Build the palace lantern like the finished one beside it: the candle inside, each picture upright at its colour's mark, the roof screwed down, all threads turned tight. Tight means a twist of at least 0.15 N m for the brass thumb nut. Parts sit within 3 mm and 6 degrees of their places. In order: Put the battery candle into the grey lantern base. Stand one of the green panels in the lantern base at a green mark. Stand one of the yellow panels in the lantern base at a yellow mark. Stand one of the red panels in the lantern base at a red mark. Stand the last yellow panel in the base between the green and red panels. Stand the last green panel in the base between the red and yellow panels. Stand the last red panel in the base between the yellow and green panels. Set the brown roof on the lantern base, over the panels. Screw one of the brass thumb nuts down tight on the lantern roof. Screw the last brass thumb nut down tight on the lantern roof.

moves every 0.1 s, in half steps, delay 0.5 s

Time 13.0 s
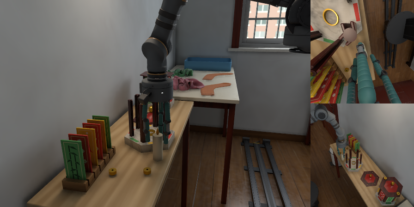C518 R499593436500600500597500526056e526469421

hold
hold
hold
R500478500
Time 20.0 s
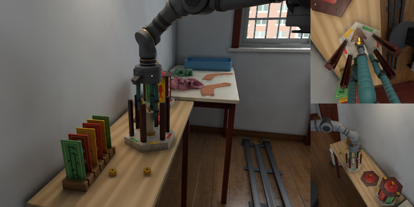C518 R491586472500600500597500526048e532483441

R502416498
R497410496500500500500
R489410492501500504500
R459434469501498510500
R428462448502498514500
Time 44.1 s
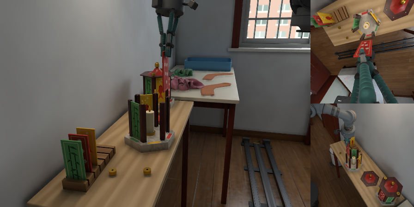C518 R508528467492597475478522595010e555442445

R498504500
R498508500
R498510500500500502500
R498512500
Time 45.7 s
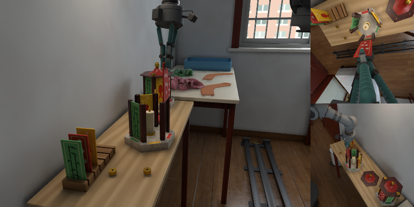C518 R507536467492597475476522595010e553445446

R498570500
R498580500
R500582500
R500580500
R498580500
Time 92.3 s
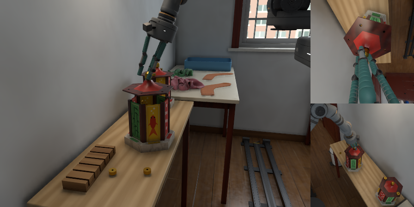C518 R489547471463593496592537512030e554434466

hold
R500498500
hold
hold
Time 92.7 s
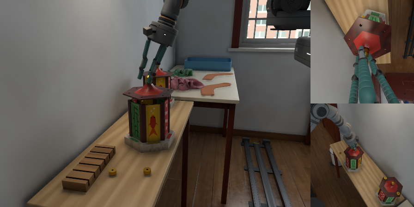C518 R489548471463593495592537511030e553434466

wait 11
R500500500
R500504498
R500506498500498500500
R500508500
R500510500
R500510500
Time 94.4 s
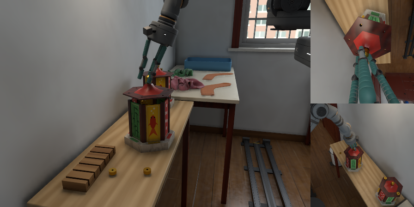C518 R489548471463593495592537512030e553434466

R500498500
R500494500
hold
hold
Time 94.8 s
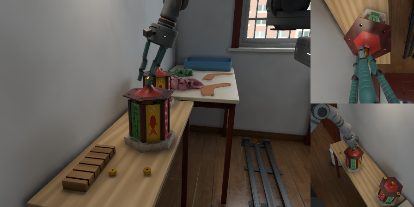C518 R489550471463593495592537512030e552435467

hold
hold
hold
hold
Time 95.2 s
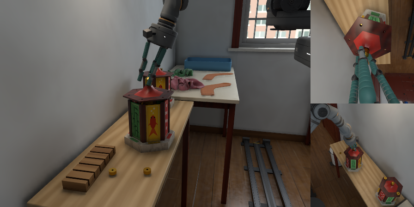C518 R489550471463593495592537512030e552435466

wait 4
R502500502498502500500
hold
R502500498
hold
hold
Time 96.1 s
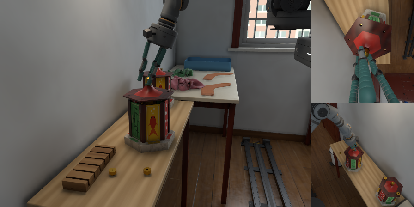C518 R489550471464593495592537512030e552435467

R504498499
hold
R504498501
R503498504
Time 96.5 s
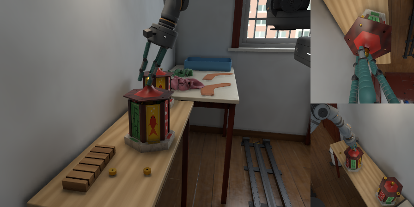C518 R489550471463593495592537511030e552435467

hold
R498500502
R496500501
hold
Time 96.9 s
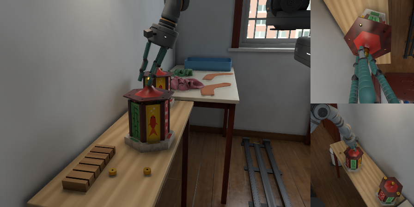C518 R490550471463593495592537511030e552435467

R499498496
R501498494
hold
R503500495
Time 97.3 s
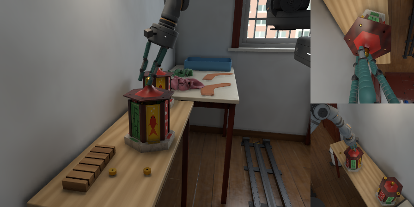C518 R489550472463593494592537511030e552435467

R506498497
R506498499
R505498503
hold
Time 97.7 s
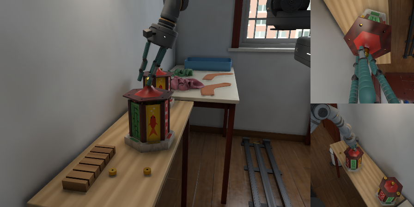C518 R489550471463593495592537511030e552435467

R501498506
R499500504
R498500500
R499500496
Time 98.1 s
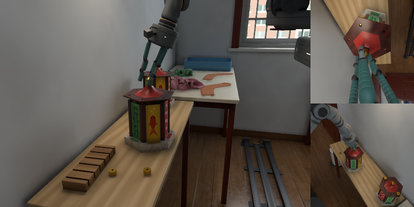C518 R490550471463593495592537511030e553435467

R501500496
hold
hold
hold
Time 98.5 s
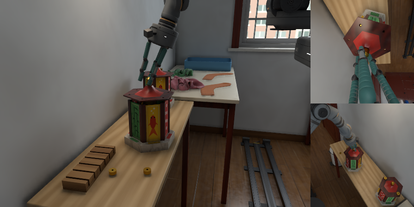C518 R490550472463593494592537511030e552435468

hold
hold
hold
hold
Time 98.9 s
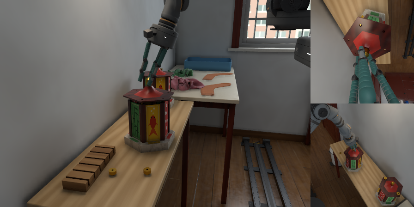C518 R490550471463593495592537511030e552435467

hold
R500502500
R500506500
R500510500
R500510500502498500500
R500510502
R502508500500500500513
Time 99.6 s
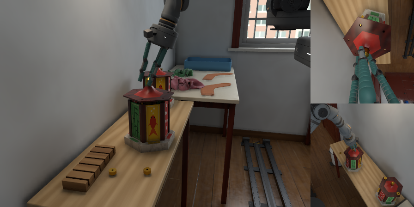C518 R490551471463593494592537511030e552435467

R502506500
hold
hold
hold
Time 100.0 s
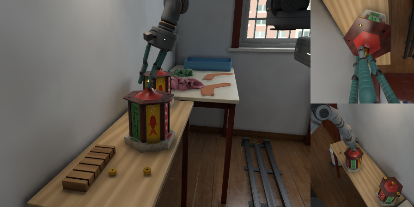C518 R490553471464593495592537512030e551437468

hold
hold
hold
hold
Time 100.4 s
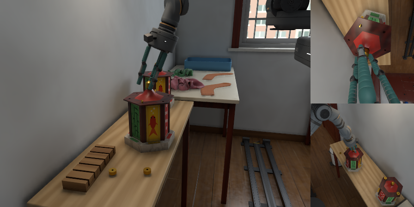C518 R490554471463593495592537512043e551437468

R498474500
R499450496502498500500
R501446482506488497500
R503458465511476492500
R501482451513470490500
R502508441513468490500
R501520435513468490500
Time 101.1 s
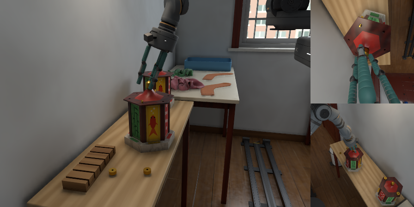C518 R489550471463593495592537512043e553434466

R501524435513466490500
R501524435511466490500
R503524437509466491496
R501522437509468491500
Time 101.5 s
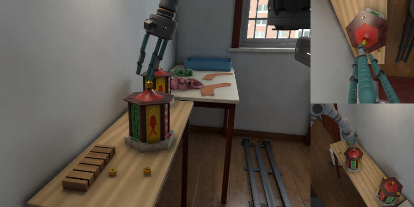C518 R490544461470595496589529534043e554432457

R501524435509466491500
R501524435507466489500
R503524435507466489500
R501522437507466491500
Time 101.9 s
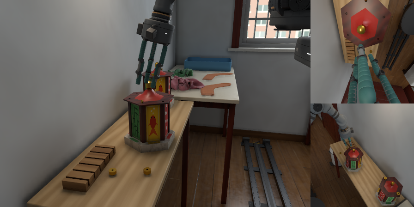C518 R490548449477597497581521556043e549436448

R501522435505466491500
R503526437505466489500
R502532441503466490500
R501536451503470492500
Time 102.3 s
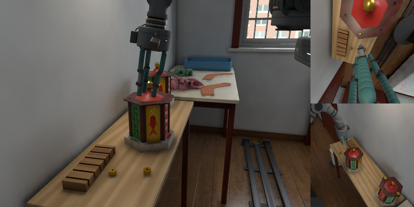C518 R491554435486599498565511575039e544442438

R501538467501474492500
R501528482499482494500
R499516494500492498500
R498508500500496500500
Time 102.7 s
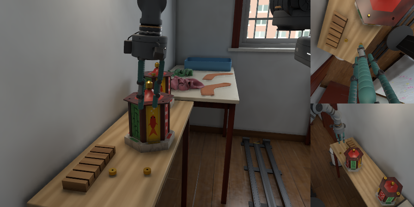C518 R491559421494600500544503590039e540449429

R500506500500496500500
R500504500
hold
hold
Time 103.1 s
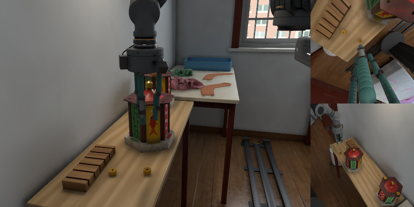C518 R491566415500600500528500596039e537456426

hold
R500504500
R500514500e500514500
R500528500e500530500
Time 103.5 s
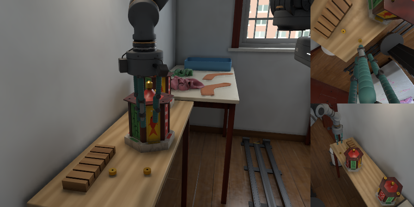C518 R491567415500600500526500597039e537457426

R500540500e500542500
R498550500e498548500
R500552500e496550499
R500550500e498548500
R500544500e500544500
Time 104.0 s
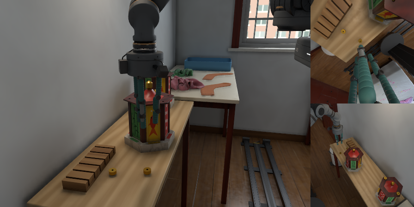C518 R491569415500600500526500597039e537460426

R500540500e500542500
R500542500e500542500
R500542500e500542500
R500542500e500542500
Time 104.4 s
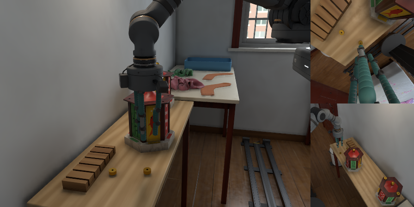C518 R491580415500600500526500597039e536471426

R500538500e500540500
R500530500e502534502
R500514500e502520502
Re502504500
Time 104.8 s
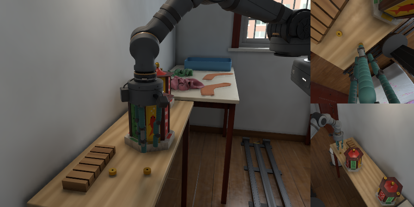C518 R491591415500600500526500597039e536480426

hold
hold
hold
R498530500
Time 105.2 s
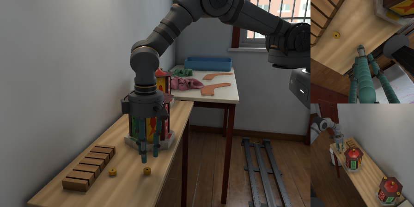C518 R491597415500600500526500597039e537487426

R500556500
R500560500
R498548500498500500479
R500528500
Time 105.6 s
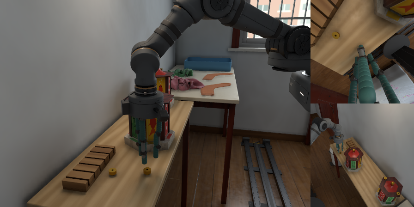C518 R491597415500600500526500597039e537487426

R500510500
R500502500
hold
hold
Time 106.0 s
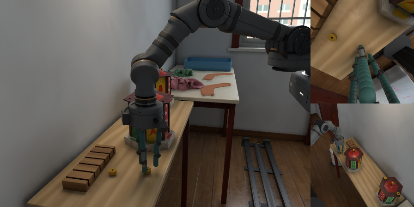C518 R491607415500600500526500597039e534495425

R500470500500494500494
R500436502500490500500
R501410508502482500500
R502398514502476498500
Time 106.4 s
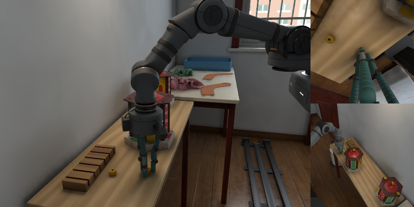C518 R491610415500600500526501597023e533496425

R503394522500474498500
R503394532500472498500
R504398544502472498500
R505404552502472498500
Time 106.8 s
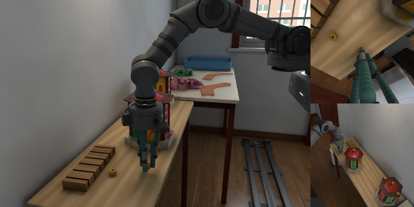C518 R491601415499600500521501598023e537487426

R505412564500472498500
R506420574500472498500
R506428582502474498500
R506436588502474500500
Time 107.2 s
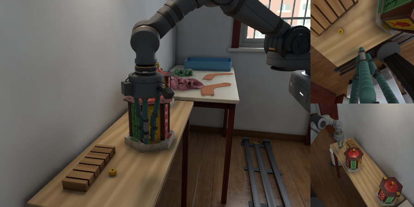C518 R492575422499600500498500600023e543474433

R507446594500472500500
R508452600500472498500
R508456602502474498500
R506460602502474500500
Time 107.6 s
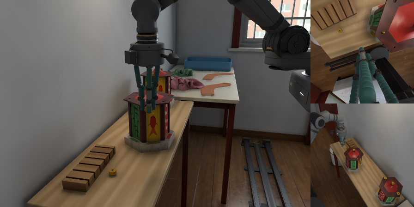C518 R493559435499600499480500598023e549466443

R508464602500472500500
R509474604500472498500
R508498602502472498500
R507522594502474500500
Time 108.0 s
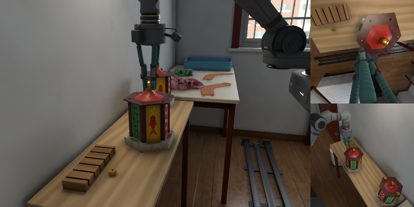C518 R495546458500600500458500591023e553463456

R505540562500478500500
R502546530500484500500
R499538508502490500500
R498520502502494502500
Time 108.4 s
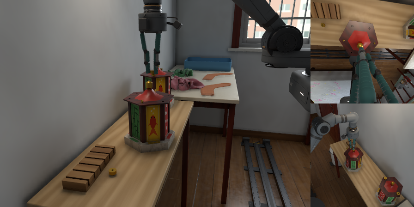C518 R496541478500600499442500581023e554464469

R500506500
hold
R500500500
hold
